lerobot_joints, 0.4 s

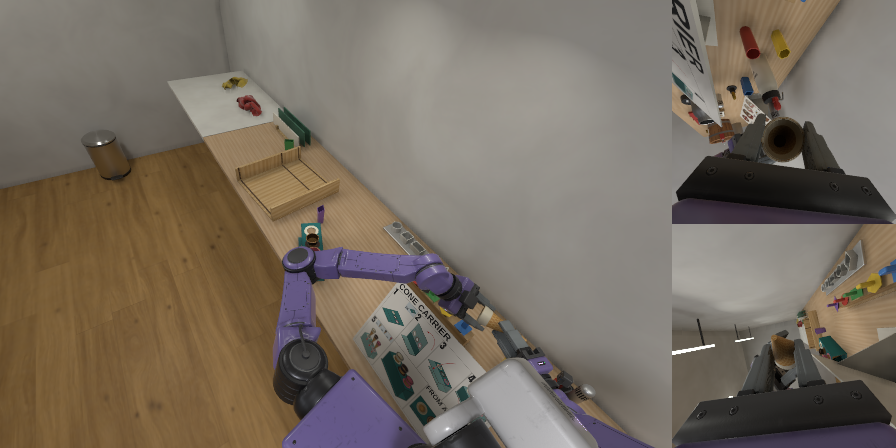R joints 147 17 18 125 -75 62 -98, 516 -13 345, 54 84 -6, -5 -4 -100, 30. L joints 75 54 115 117 74 57 129, 522 41 335, 39 -74 -55, 87 11 48, 50. Torso joints 787. Base. Camera -75 64 1065, 53 46 -71, 71 -70 7
{"right_j1.pos": 147.2, "right_j2.pos": 17.0, "right_j3.pos": 17.9, "right_j4.pos": 125.5, "right_j5.pos": -75.4, "right_j6.pos": 62.1, "right_j7.pos": -98.1, "right_grip.pos": 32, "left_j1.pos": 74.8, "left_j2.pos": 53.7, "left_j3.pos": 114.9, "left_j4.pos": 117.2, "left_j5.pos": 73.6, "left_j6.pos": 56.6, "left_j7.pos": 128.9, "left_grip.pos": 53, "t1.pos": 786.6, "forward.pos": 0.0, "left.pos": 0.0, "turn_left.pos": 0.0}

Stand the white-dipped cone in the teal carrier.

{"right_j1.pos": 147.3, "right_j2.pos": 16.9, "right_j3.pos": 17.9, "right_j4.pos": 125.4, "right_j5.pos": -75.3, "right_j6.pos": 62.0, "right_j7.pos": -98.0, "right_grip.pos": 73, "left_j1.pos": 74.8, "left_j2.pos": 53.7, "left_j3.pos": 114.9, "left_j4.pos": 117.2, "left_j5.pos": 73.6, "left_j6.pos": 56.6, "left_j7.pos": 128.9, "left_grip.pos": 51, "t1.pos": 786.6, "forward.pos": 0.0, "left.pos": 0.0, "turn_left.pos": 0.0}
